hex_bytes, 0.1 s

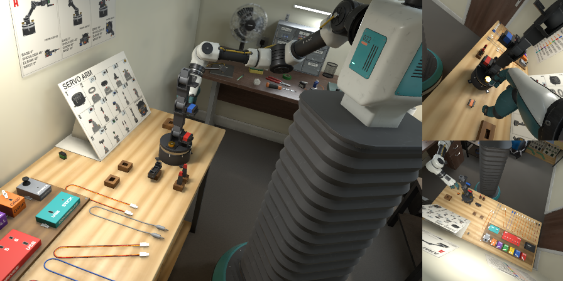R 18 606 1123, 1 100 -3, -31 -2 -95, 56, tips 15 11 124, 23 82 125, 6 82 126, -10 40 66, -21 40 59. Base. Camera 758, 10 55 83, 99 -17 0

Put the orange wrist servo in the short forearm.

8088008808037F67DB6A8800800800800800800800800800800800800800800800800800800
